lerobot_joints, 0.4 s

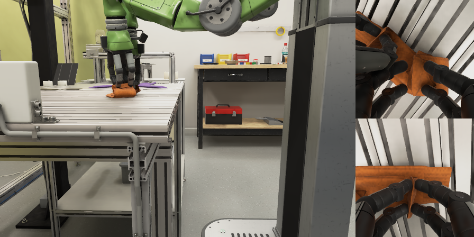R joints -19 -22 94 24 141 117 -102, 475 -63 828, 1 0 -100, -15 -99 0, 0, tips 19 -9 146, 18 7 146, -18 1 145, -18 -16 145. L joints -17 -10 58 64 65 -140 16, 479 25 846, -1 -19 -98, -50 85 -16, 20, tips 19 19 147, 18 -17 146, -18 -17 146, -18 18 146. Torso joints 676. Base. Camera 276 848 891, 4 -98 -19, -100 -4 -1
{"right_j1.pos": -18.9, "right_j2.pos": -22.3, "right_j3.pos": 93.9, "right_j4.pos": 23.7, "right_j5.pos": 141.0, "right_j6.pos": 116.6, "right_j7.pos": -101.5, "right_grip.pos": 0, "right_thumb_x.pos": 18.8, "right_thumb_y.pos": -9.1, "right_thumb_z.pos": 146.3, "right_index_x.pos": 18.4, "right_index_y.pos": 7.2, "right_index_z.pos": 146.3, "right_middle_x.pos": -18.4, "right_middle_y.pos": 1.1, "right_middle_z.pos": 144.9, "right_ring_x.pos": -18.4, "right_ring_y.pos": -15.8, "right_ring_z.pos": 145.2, "left_j1.pos": -17.5, "left_j2.pos": -9.5, "left_j3.pos": 57.8, "left_j4.pos": 63.9, "left_j5.pos": 65.0, "left_j6.pos": -140.1, "left_j7.pos": 15.5, "left_grip.pos": 16, "left_thumb_x.pos": 18.6, "left_thumb_y.pos": 18.9, "left_thumb_z.pos": 146.5, "left_index_x.pos": 18.4, "left_index_y.pos": -17.1, "left_index_z.pos": 146.2, "left_middle_x.pos": -18.4, "left_middle_y.pos": -17.5, "left_middle_z.pos": 146.4, "left_ring_x.pos": -18.4, "left_ring_y.pos": 17.5, "left_ring_z.pos": 146.3, "t1.pos": 676.1, "forward.pos": 0.0, "left.pos": 0.0, "turn_left.pos": 0.0}

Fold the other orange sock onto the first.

{"right_j1.pos": -18.9, "right_j2.pos": -22.2, "right_j3.pos": 93.9, "right_j4.pos": 23.7, "right_j5.pos": 140.9, "right_j6.pos": 116.6, "right_j7.pos": -101.5, "right_grip.pos": 0, "right_thumb_x.pos": 18.3, "right_thumb_y.pos": 1.8, "right_thumb_z.pos": 141.4, "right_index_x.pos": 18.4, "right_index_y.pos": -8.1, "right_index_z.pos": 139.0, "right_middle_x.pos": -18.4, "right_middle_y.pos": -9.8, "right_middle_z.pos": 138.9, "right_ring_x.pos": -18.4, "right_ring_y.pos": -4.6, "right_ring_z.pos": 140.9, "left_j1.pos": -16.2, "left_j2.pos": -20.8, "left_j3.pos": 71.1, "left_j4.pos": 64.7, "left_j5.pos": 68.3, "left_j6.pos": -149.5, "left_j7.pos": 26.8, "left_grip.pos": 35, "left_thumb_x.pos": 18.6, "left_thumb_y.pos": 26.9, "left_thumb_z.pos": 146.5, "left_index_x.pos": 18.4, "left_index_y.pos": -34.0, "left_index_z.pos": 145.2, "left_middle_x.pos": -18.4, "left_middle_y.pos": -26.5, "left_middle_z.pos": 146.4, "left_ring_x.pos": -18.4, "left_ring_y.pos": 26.6, "left_ring_z.pos": 146.3, "t1.pos": 676.0, "forward.pos": 0.1, "left.pos": -0.1, "turn_left.pos": 0.0}
